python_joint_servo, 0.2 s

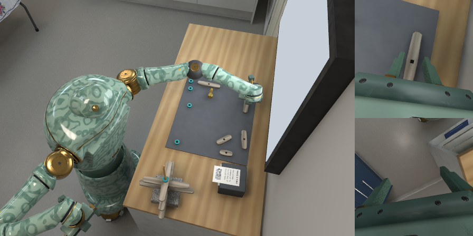R joints 81 96 -36 140 160 -131 101, 338 -367 121, 0 0 -100, 9 100 0, 110. L joints 122 41 -123 44 -131 109 71, 641 564 47, -15 50 -85, 97 25 -2, 40. Torso joints 145. Base. Camera 770 -401 1239, -28 47 -84, 87 49 -1
right.servo_j([1.408, 1.682, -0.625, 2.444, 2.792, -2.284, 1.756])
right.gripper.move(0.110)
left.servo_j([2.126, 0.711, -2.149, 0.775, -2.280, 1.896, 1.238])
left.gripper.move(0.040)
torso.move(0.145)
base.move(0.000, 0.000, 0.000)

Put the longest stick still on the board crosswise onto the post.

right.servo_j([1.408, 1.683, -0.625, 2.444, 2.792, -2.284, 1.755])
left.servo_j([2.086, 0.721, -2.130, 0.792, -2.278, 1.855, 1.281])
